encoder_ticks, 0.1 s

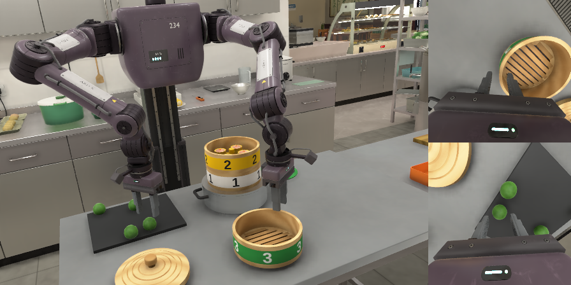R joints 84 40 -123 101 -54 -11 18, 412 -192 72, 0 1 -100, -76 -65 0, 48. L joints 83 9 -124 48 -58 17 -9, 601 142 92, 0 0 -100, 58 -82 0, 33. Torso joints 879. Base. Camera 1346 -317 584, -88 33 -33, 38 92 -8
3004,2501,647,3193,1435,1923,2256,48,2996,2152,633,2596,1390,2241,1949,33,879,0,0,2048

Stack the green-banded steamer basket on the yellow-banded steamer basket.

3004,2501,647,3193,1436,1924,2255,48,2982,2138,628,2569,1396,2247,1944,33,879,0,0,2048
